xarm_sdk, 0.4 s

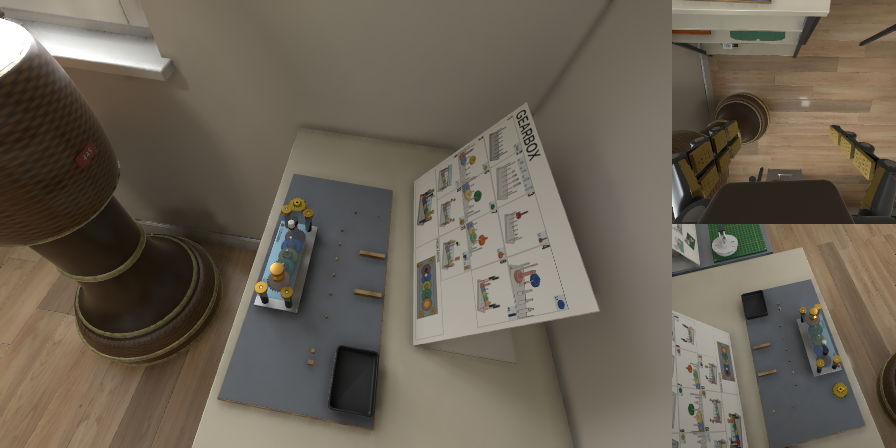R 283 -439 248, 0 0 -100, 0 -100 0, 132. Base. Camera 740 -460 606, 0 57 -82, 99 9 6
arm.set_servo_cartesian([283.3, -439.0, 248.0, -180.0, -0.1, 0.0])
arm.set_gripper_position(850)
base.move(0.0, 0.0, 0.0)

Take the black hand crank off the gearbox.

arm.set_servo_cartesian([289.2, -441.7, 245.3, -179.8, 0.2, 0.0])
base.move(52.0, -28.2, 0.1)
